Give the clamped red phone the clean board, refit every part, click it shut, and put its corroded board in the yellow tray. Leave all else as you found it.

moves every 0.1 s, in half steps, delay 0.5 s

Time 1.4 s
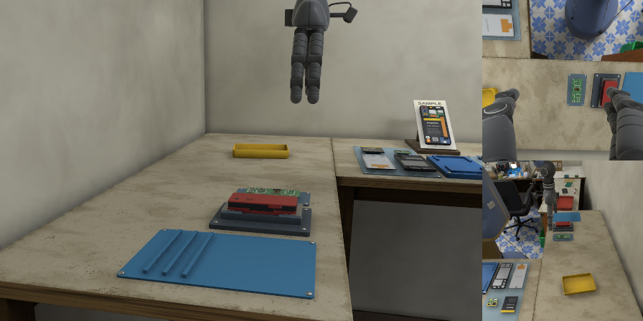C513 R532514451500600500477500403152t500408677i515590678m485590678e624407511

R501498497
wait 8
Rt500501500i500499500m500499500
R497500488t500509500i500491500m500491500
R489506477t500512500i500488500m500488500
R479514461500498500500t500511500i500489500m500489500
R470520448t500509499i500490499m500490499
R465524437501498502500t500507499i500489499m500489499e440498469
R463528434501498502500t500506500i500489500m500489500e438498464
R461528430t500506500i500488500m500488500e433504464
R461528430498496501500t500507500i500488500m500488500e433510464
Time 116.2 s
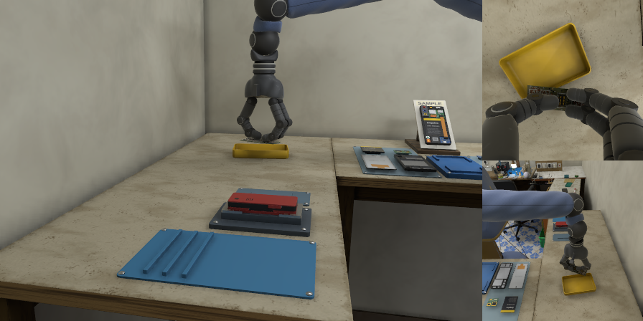C513 R515552523500600499586499450011t500482659i515516660m485515660e622440532

R505508515501478502500e502518508
R504508507e498526510
R502506499e495526509
Re494518505
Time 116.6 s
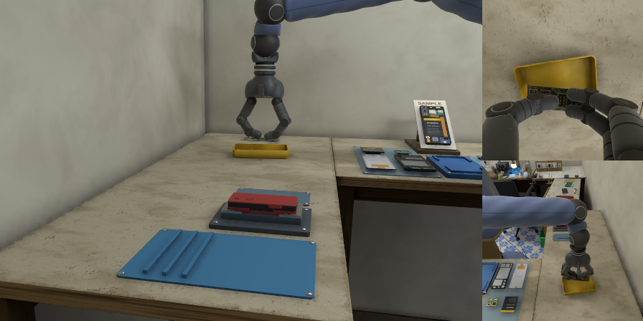C513 R516553533500600499597500476011t500482659i515516660m485515660e624442534

R500498496
R501496497
hold
hold
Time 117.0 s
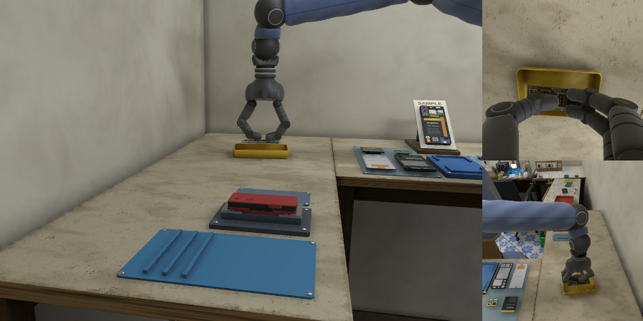C513 R516556537500600500600500493011t500482659i515516660m485515660e624445535

hold
hold
hold
hold
hold
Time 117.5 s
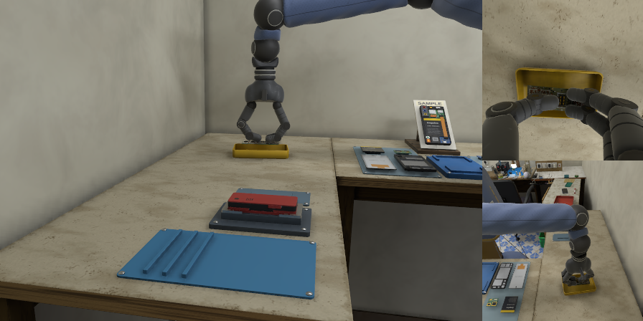C513 R516556537500600500600500493011t500482659i515516660m485515660e624446536

R497504499500498500500
R493512499
R491522500
R491526500
R496522500
R499514498
R501508497
R501504497
hold
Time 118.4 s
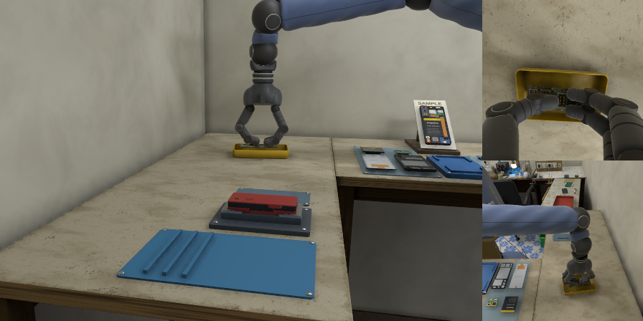C513 R515559537500600500600500494011t500482659i515516660m485515660e622447535

hold
hold
R501500497
hold
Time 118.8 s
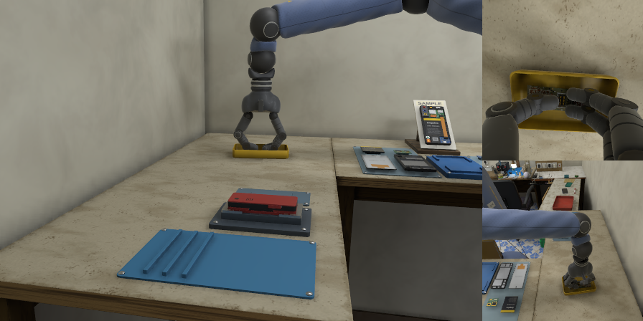C513 R514564537500600500600500494011t500482659i515516660m485515660e621449536

hold
Rt500504498i500497498m500497499
R502498499t500500499i500499500m500499500
Rt500498500i500502500m500502500
Rt500497500i500503500m500503500
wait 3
R503496496
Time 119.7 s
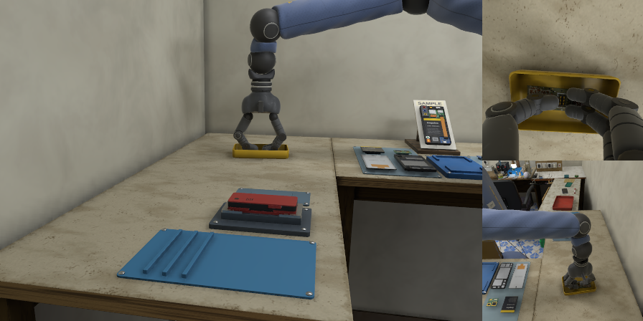C513 R514564537500600500600500494011t500482658i515516660m485515660e621449536

hold
R501494497
R501490497
R501486497
R501486497
Rt500501500
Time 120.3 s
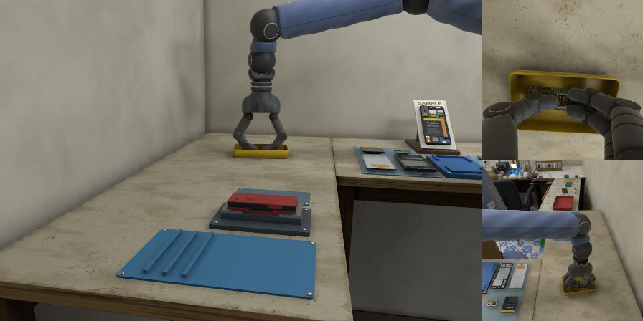C513 R514564537500600500600500494016t500480658i515518660m485518660e621449536

hold
hold
R502478499t500492500i500508500m500509500
R501456497t500483502i500516501m500517501
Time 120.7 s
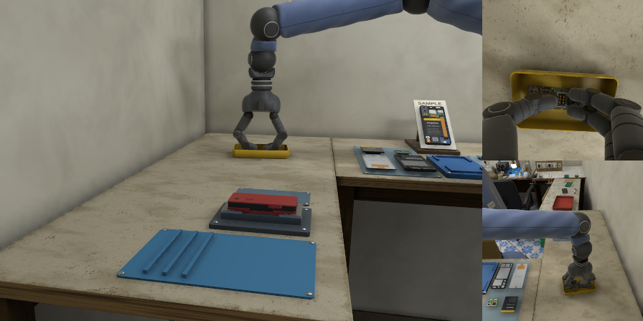C513 R514563537500600500600500494016t500480658i515519660m485518660e621449536

R503432496t500482504i500518505m500519505e499472489
R503420496t500488504m500513505e499464485
R501414497e499466485
R501420497e497470484
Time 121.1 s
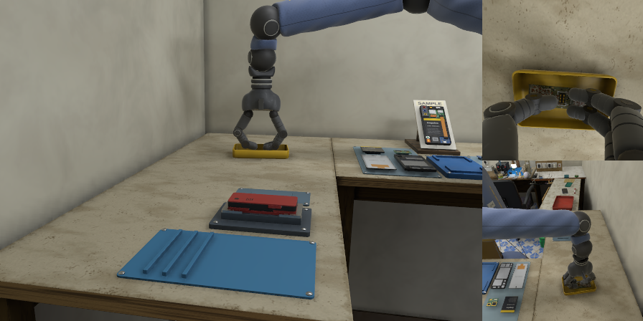C513 R514562537500600500600500494015t500480658i515519660m485518660e621449536

R501432497
R501446497
R501460497
R501474497
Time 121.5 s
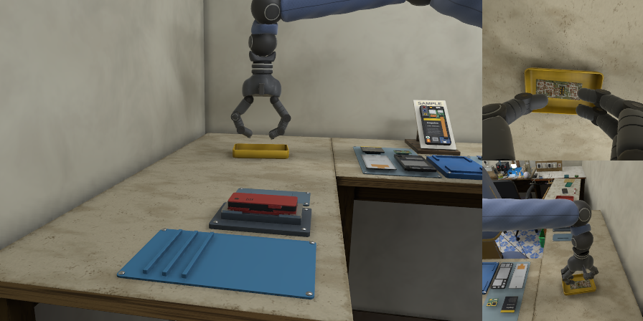C513 R514550537500600500600500494050t500463662i515536664m485536664e623443534

R504486498
hold
hold
hold
